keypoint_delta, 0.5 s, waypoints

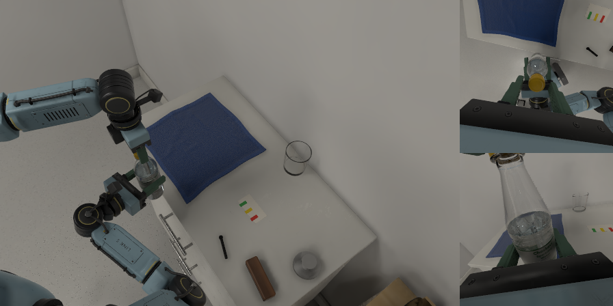R -206 873 508, 64 17 75, 76 -1 -65, 58. L -219 741 497, 0 100 1, 56 1 -83, 50. Camera 1006, 1 83 55, 100 -1 0

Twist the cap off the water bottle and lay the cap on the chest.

R500499500503500497497500503 L500501499478500533523501467
